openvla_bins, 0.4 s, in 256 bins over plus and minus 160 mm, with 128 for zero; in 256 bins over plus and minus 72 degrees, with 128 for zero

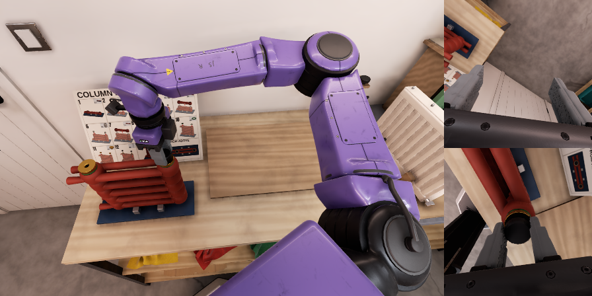R -150 15 528, 0 62 78, 13 -78 61, 35. L -540 88 230, 0 62 78, -84 43 -34, 94. Base. Head -33 52. Camera 695, 0 -62 -78

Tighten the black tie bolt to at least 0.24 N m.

128 128 128 128 182 196 70 128 128 128 128 128 128 255 128 128 128 128 128
